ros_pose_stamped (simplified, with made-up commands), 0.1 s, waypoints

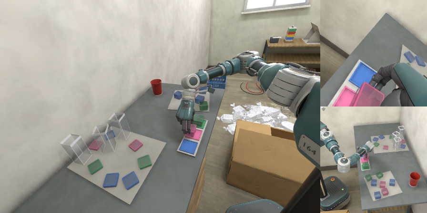R 328 -345 70, -5 1 -100, 57 82 -2, 49, tips 15 13 124, 24 77 125, 6 77 125, -10 43 56, -22 42 51. Base. Camera 482 177 577, -4 -83 -56, -98 14 -13
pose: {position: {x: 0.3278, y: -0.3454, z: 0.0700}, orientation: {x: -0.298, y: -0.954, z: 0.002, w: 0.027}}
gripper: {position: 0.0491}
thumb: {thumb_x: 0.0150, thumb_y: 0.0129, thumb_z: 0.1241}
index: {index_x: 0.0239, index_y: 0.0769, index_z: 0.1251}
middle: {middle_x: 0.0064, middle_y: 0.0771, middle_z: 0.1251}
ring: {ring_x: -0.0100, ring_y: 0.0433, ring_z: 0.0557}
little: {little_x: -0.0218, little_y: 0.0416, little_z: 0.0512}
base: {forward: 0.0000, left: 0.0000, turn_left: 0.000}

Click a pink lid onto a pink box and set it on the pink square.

pose: {position: {x: 0.3107, y: -0.3482, z: 0.0643}, orientation: {x: -0.303, y: -0.952, z: -0.001, w: 0.026}}
gripper: {position: 0.0350}
thumb: {thumb_x: 0.0197, thumb_y: 0.0592, thumb_z: 0.1084}
index: {index_x: 0.0215, index_y: 0.0536, index_z: 0.1194}
middle: {middle_x: 0.0052, middle_y: 0.0541, middle_z: 0.1172}
ring: {ring_x: -0.0104, ring_y: 0.0427, ring_z: 0.0558}
little: {little_x: -0.0210, little_y: 0.0404, little_z: 0.0525}
